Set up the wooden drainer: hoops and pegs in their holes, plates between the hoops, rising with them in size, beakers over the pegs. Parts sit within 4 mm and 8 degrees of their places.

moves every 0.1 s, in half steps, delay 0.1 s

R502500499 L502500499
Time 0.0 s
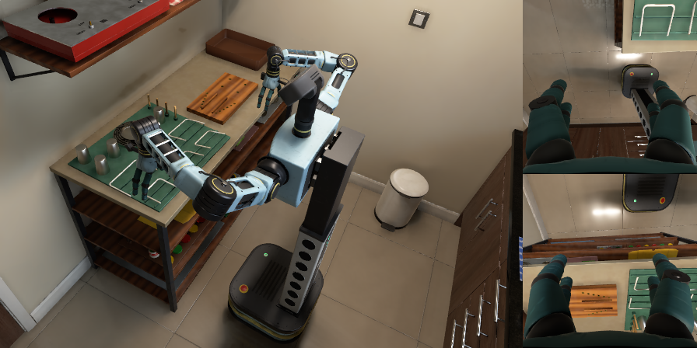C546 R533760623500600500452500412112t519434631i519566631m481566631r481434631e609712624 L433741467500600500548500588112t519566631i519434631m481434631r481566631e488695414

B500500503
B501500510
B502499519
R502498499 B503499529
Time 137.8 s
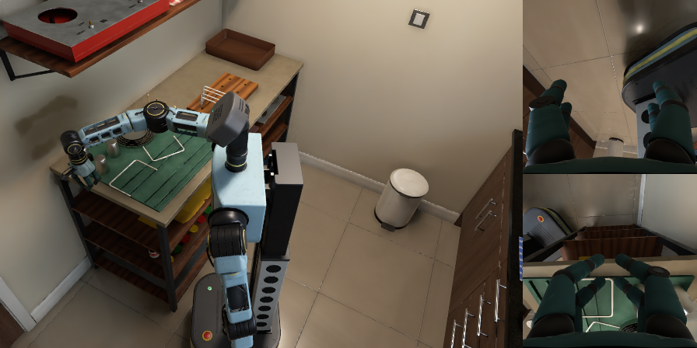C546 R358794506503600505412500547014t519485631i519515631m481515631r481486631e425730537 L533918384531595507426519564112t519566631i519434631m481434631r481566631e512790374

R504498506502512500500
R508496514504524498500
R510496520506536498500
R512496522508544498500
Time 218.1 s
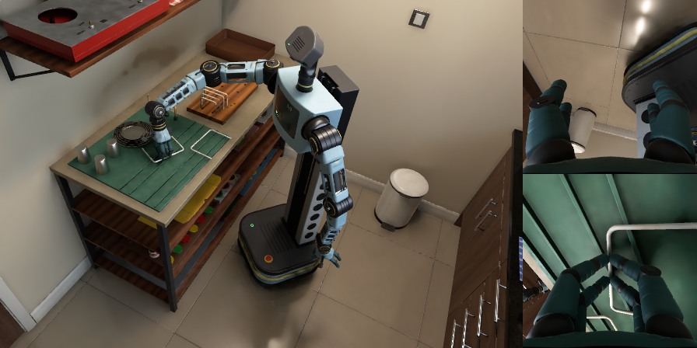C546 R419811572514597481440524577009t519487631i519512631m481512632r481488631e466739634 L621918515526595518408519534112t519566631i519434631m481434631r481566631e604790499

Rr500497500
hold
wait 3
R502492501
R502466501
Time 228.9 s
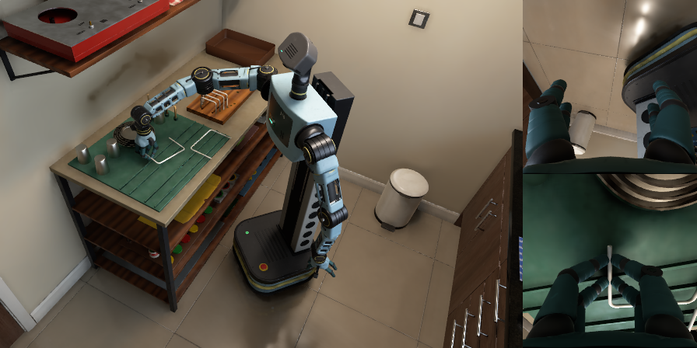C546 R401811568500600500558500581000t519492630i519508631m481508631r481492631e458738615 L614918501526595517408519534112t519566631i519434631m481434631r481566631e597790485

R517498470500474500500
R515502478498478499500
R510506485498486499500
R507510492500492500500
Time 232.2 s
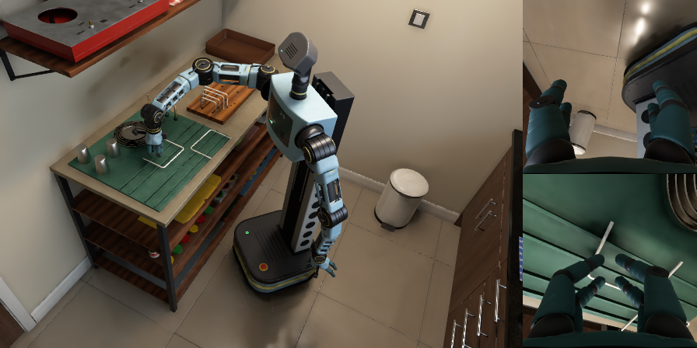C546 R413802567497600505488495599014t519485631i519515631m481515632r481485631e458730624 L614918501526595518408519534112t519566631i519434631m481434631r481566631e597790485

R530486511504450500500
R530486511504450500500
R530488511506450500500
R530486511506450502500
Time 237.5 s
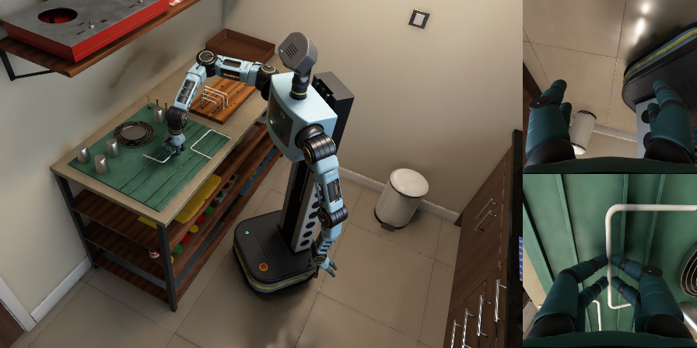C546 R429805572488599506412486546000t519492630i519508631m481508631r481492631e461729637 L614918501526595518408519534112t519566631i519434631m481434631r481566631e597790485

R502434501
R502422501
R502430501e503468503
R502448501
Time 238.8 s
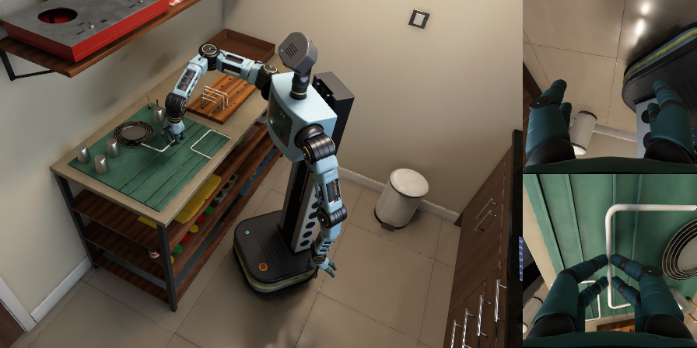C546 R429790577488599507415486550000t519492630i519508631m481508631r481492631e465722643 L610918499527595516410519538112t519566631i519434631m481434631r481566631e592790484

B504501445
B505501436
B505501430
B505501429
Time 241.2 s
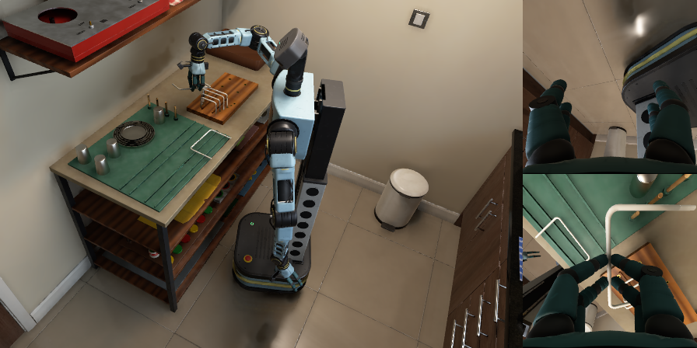C546 R447762645494598482458514590000t519492630i519508631m481508631r481492631e519720690 L572918485532595503435519573112t519566631i519434631m481434631r481566631e549790479

R530480563457522495500
R532494562457522495500
R532500560457524495500
R532500558457524493500
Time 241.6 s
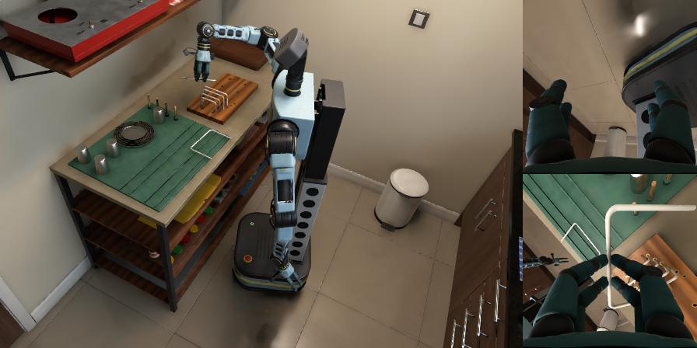C546 R452759655492591459470537588000t519492630i519508631m481508631r481492631e531724695 L572918485532595503435519573112t519566631i519434631m481434631r481566631e549790479

R532502558455524494500
R530500561455522496500
R530502561457524495500
R532502560457524495500
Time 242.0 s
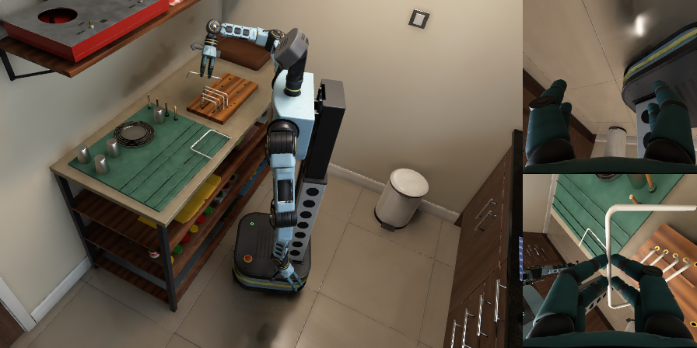C546 R457759664487577438483560578000t519492630i519508631m481508631r481492631e541727697 L572918485532595503435519573112t519566631i519434631m481434631r481566631e549790479

R532502558457524495500
R532502558457522495500
R532502558457522495500
R532506558457522495500
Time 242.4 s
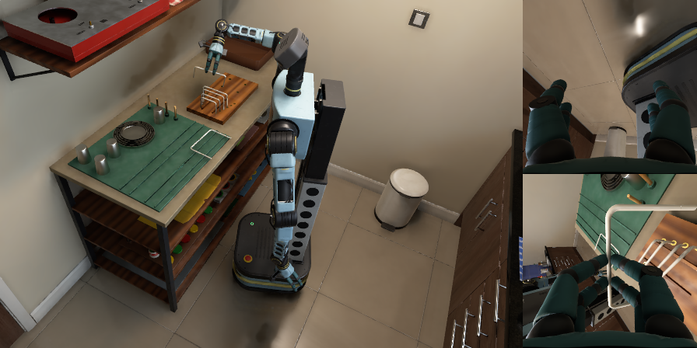C546 R462759674480560423494578562000t519492630i519508631m481508631r481492631e548729697 L572918485531595503435519573112t519566631i519434631m481434631r481566631e549790479

R532514556457524495500
R532528556457524495500
R532546556455524496500
R532560556457524495500
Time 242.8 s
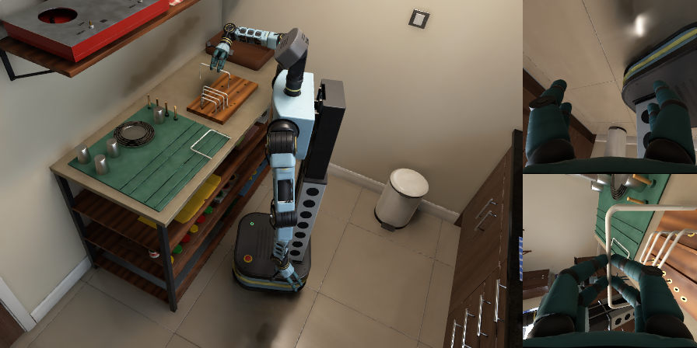C546 R468763685468537413504593538000t519492630i519508631m481508631r481492631e552730697 L572918485531595503435519573112t519566631i519434631m481434631r481566631e549790479

R529568553457522495500
R523570539465520496500
R513566523473516497500
R504562501
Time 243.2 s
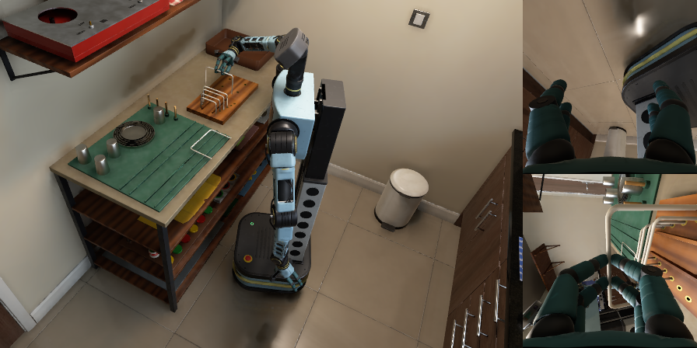C546 R471772692459519411509598517000t519492630i519508631m481508631r481492631e548732697 L572918485531595503435519573112t519566631i519434631m481434631r481566631e549790479

R496556484494504499500
R493542479
R494528483
R496514488500500500500t500509496r500517492
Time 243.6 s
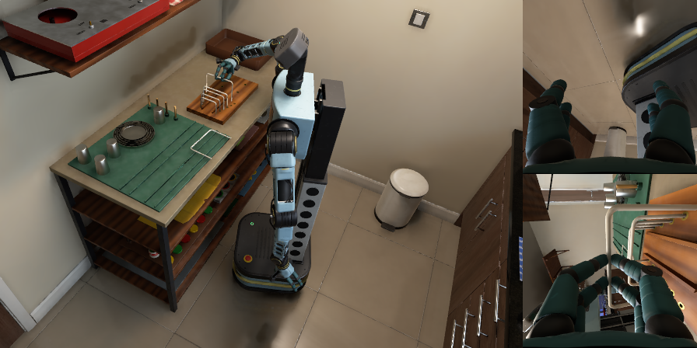C546 R470782690457515411510599512000t519492630i519508631m481508631r481492631e545734697 L572918485532595503435519573112t519566631i519434631m481434631r481566631e549790479

hold
hold
hold
hold
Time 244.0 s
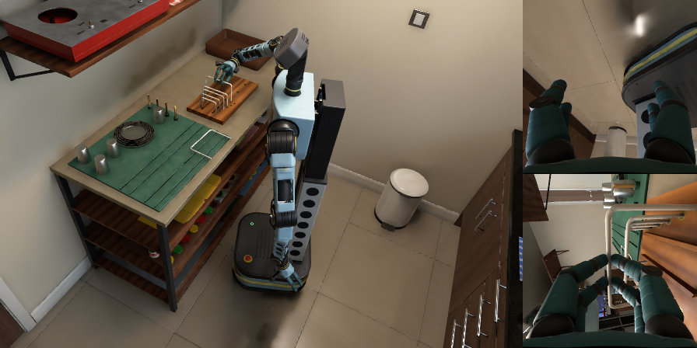C546 R470782690457515411510599512000t519492630i519508631m481508631r481492631e544734697 L572918485532595503435519573112t519566631i519434631m481434631r481566631e549790479

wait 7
R501500496
R501502496
R501506496
R502508498
R502506498
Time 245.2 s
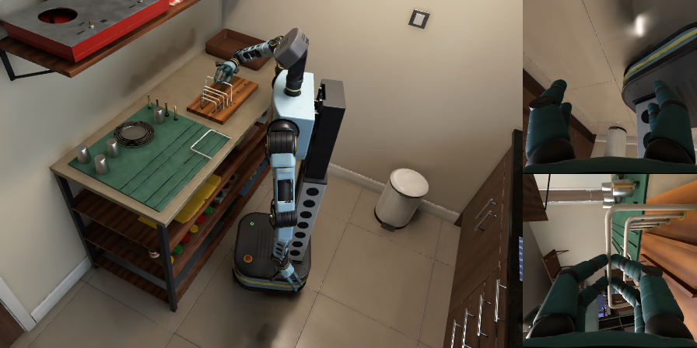C546 R470784689457515411510599512000t519492630i519508631m481508631r481492631e544735697 L572918485531595503435519573112t519566631i519434631m481434631r481566631e549790479

R502504498
R501502496
R501502496
R499502494
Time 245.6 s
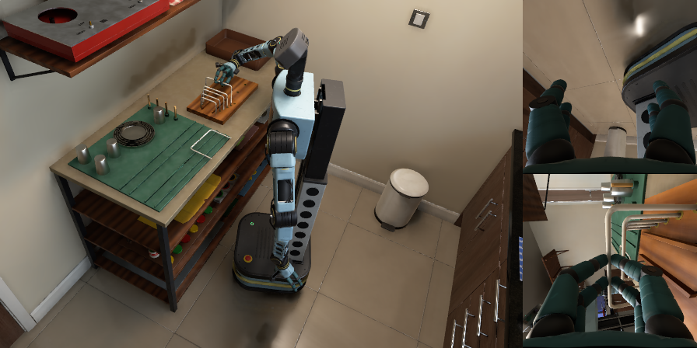C546 R470784689457515411510599512000t519492630i519508631m481508631r481492631e544735697 L572918485532595503435519573112t519566631i519434631m481434631r481566631e549790479

R499504494
R497502494504500499500
R497502492508498497500
R497502492509498495500
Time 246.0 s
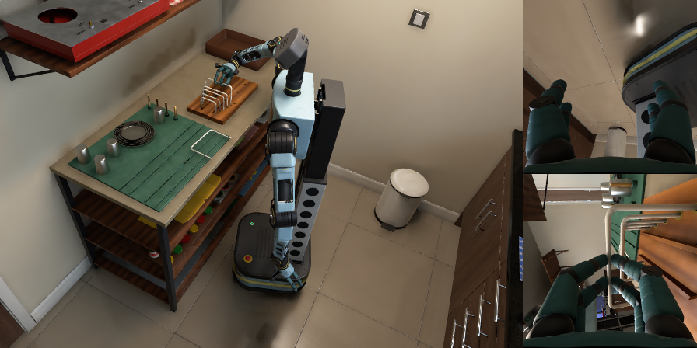C546 R470785688457517411510599514000t519492630i519508631m481508631r481492631e544735697 L572918485532595503435519573112t519566631i519434631m481434631r481566631e549790479

R497502494
R499504496
R500506498
R500508500
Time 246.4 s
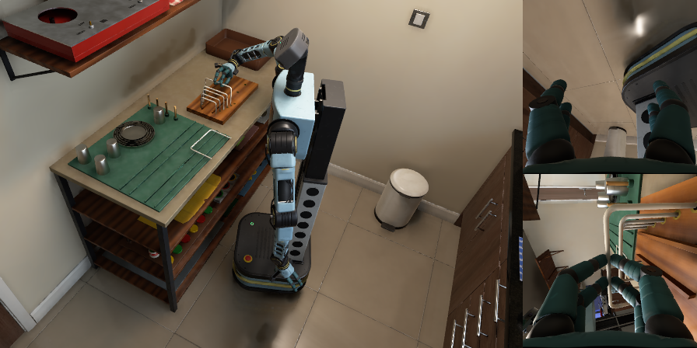C546 R470785688458520411512598517000t518491631i519507631m481508631r481492631e544735697 L572918485531595503435519573112t519566631i519434631m481434631r481566631e549790479

R500512500
R502512498500500502500t500509496i500488494
R503512496501500504500i500487493r500515492
R503508496i500487493
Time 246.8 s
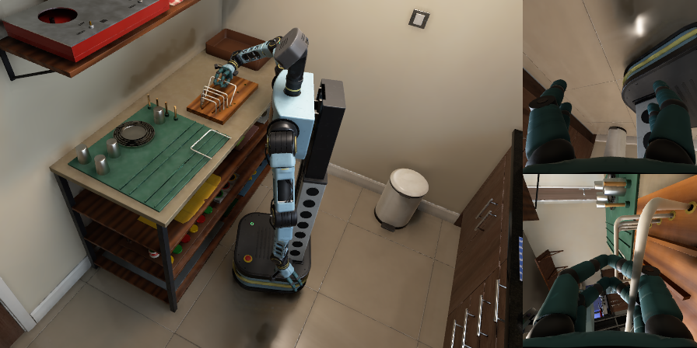C546 R470788688458520411511598517000t518493630i519503629m481505630r481494630e543735697 L572918485532595503435519573112t519566631i519434631m481434631r481566631e549790479

R504504498
hold
R502500498502500500500
Rt500506497i500492496m500491495r500510495
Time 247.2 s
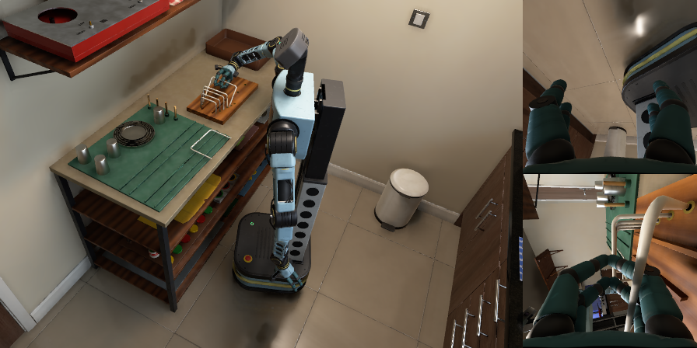C546 R470789688458520412510598517000t518493630i519503629m481505630r481494630e543735697 L572918485532595503435519573112t519566631i519434631m481434631r481566631e549790479

Rt500501500i500500499m500499499r500501499
Rt500500499
Rt500500499i500500499
Rt500501500m500498499
hold
Rt500504499i500494498m500494497r500506497
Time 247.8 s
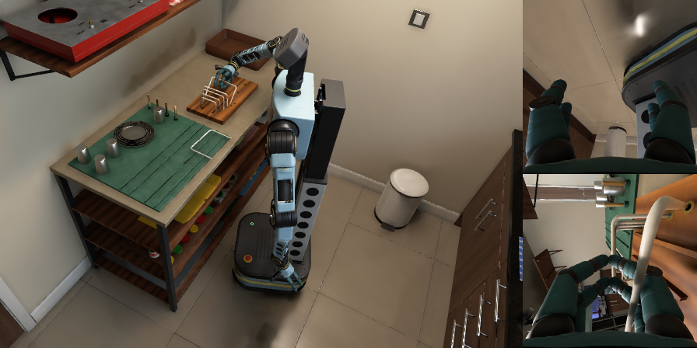C546 R470789688458520412510598517000t518492630i519505629m481506630r481493630e543735697 L572918485532595503435519573112t519566631i519434631m481434631r481566631e549790479

Rt500508496i500488494m500488493r500513493
Rt500506497i500491496m500491495r500509495
Rt500501500i500499500m500499500r500501499
Rt500499500
Ri500499500
R502488498t500501499
R502458498i500498499r500503499
R502424498t500506498i500491496m500491496r500509496
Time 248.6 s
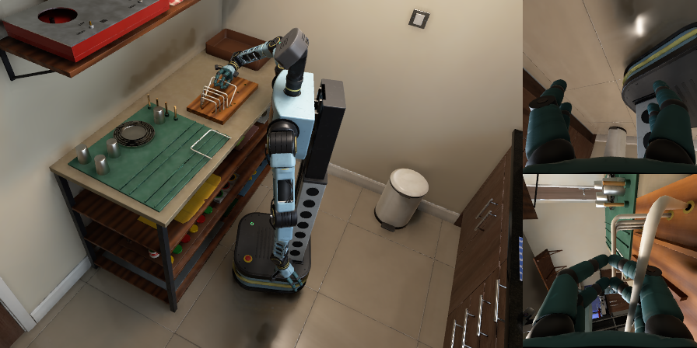C546 R470787688458520412511598517000t518491630i519505630m481506630r481493630e544735697 L572918485532595503435519573112t519566631i519434631m481434631r481566631e549790479

R502392498t500504499i500495498m500494498r500506498
R502376500t500501500i500499500m500498499r500502500
R504380501506500497500m500499499
R507398507511500494500r500502499
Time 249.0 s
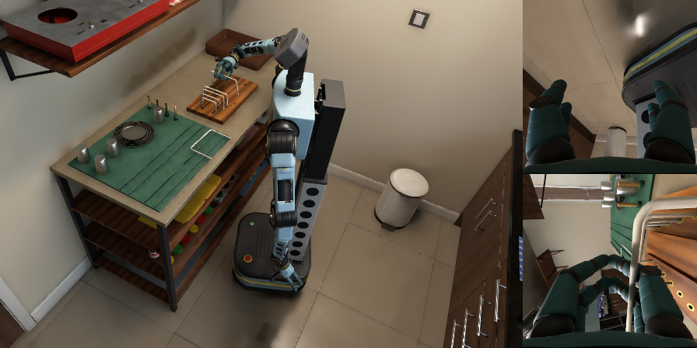C546 R470771688458521412511598518000t518492630i519505630m481506630r481493630e553731697 L572918485531595503435519573112t519566631i519434631m481434631r481566631e549790479

R510432515523500489500
R511462523534500485500
R514482528540498483500
R514490530544498480500m500497499
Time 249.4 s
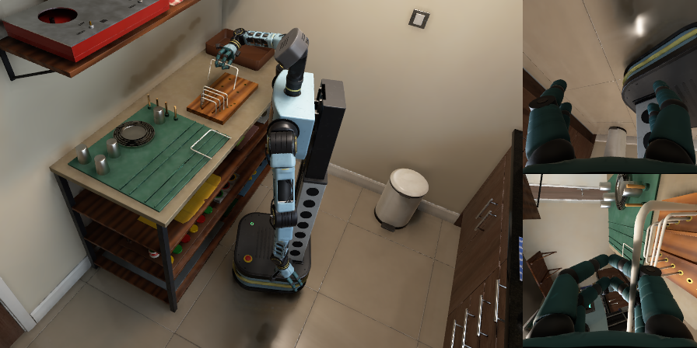C546 R471760690460536416517593531000t518492630i519505630m481507630r481493630e558729696 L572918485531595503435519573112t519566631i519434631m481434631r481566631e549790479

R514494530544500480500
R514494530546500480500i500498499
R516494528546500480500t500502499
R516494528546500480500r500503499
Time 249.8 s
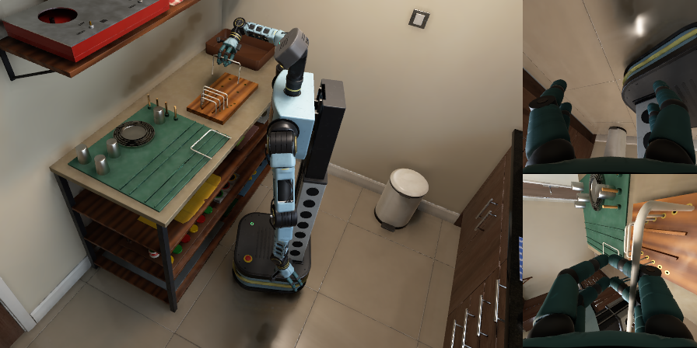C546 R474760696466560428527580553000t518492630i519505630m481507630r481493630e558728696 L572918485531595503435519573112t519566631i519434631m481434631r481566631e549790479

R516496528546500480500
R514496528546500480500t500502500
R514496528546500480500i500497499
R514496528546498480500m500497499
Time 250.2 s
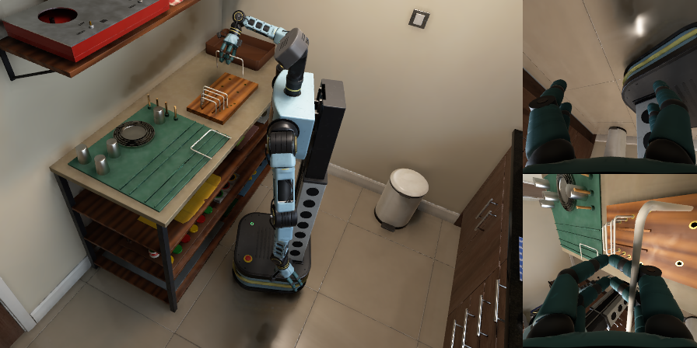C546 R477760702475582448537557573000t518492631i519506630m481507630r481493630e558727696 L572918485531595503435519573112t519566631i519434631m481434631r481566631e549790479

R514496528546498480500
R514496526546498480500t500502499
R514496526546500480500
R514496526546500480500i500497499m500496499r500504499
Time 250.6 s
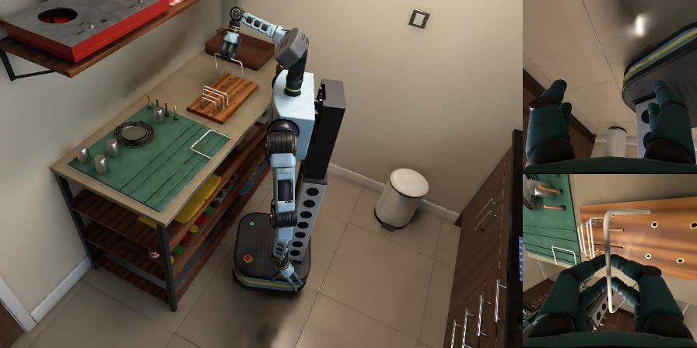C546 R479760707485594468541535584000t518493630i519505630m481506630r481494630e556727697 L572918485531595503435519573112t519566631i519434631m481434631r481566631e549790479

R515498526546500480500t500506497i500491496m500490496r500510496
R513508524542500480500t500510495i500485492m500484492r500515492
R511534519534500485500
R508558513523500489500
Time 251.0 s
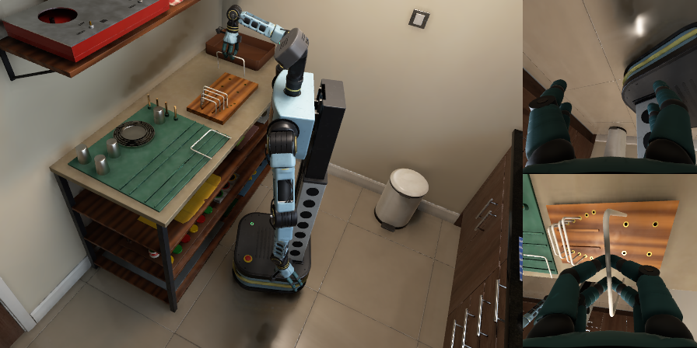C546 R482762713497600494543506590000t518494629i519503629m481503629r481496629e555726697 L572918485531595503435519573112t519566631i519434631m481434631r481566631e549790479

R505570507r500513493e510506501
R504564501506500497500e508506501
R502542500e508508501
hold
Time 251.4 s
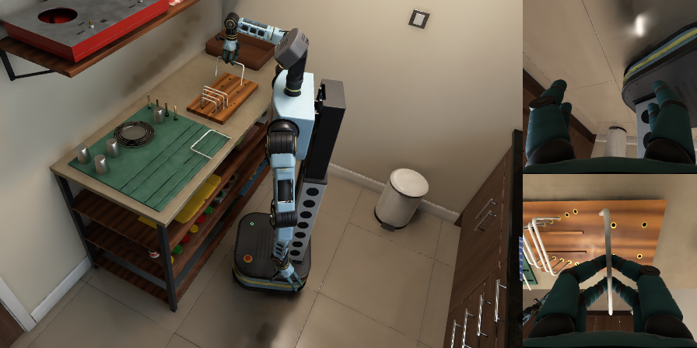C546 R483773714500600500544500590000t518495629i519503629m481503629r481496629e556727697 L572918485532595503435519573112t519566631i519434631m481434631r481566631e549790479

hold
hold
R502498498
hold
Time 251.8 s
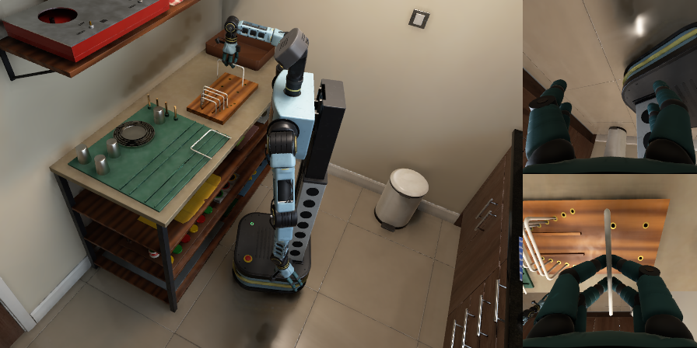C546 R482774714500600500544500590000t518495629i519503629m481504629r481496629e556728697 L572918485531595503435519573112t519566631i519434631m481434631r481566631e549790479

B500500506
B499501520
B497502538
B496502552
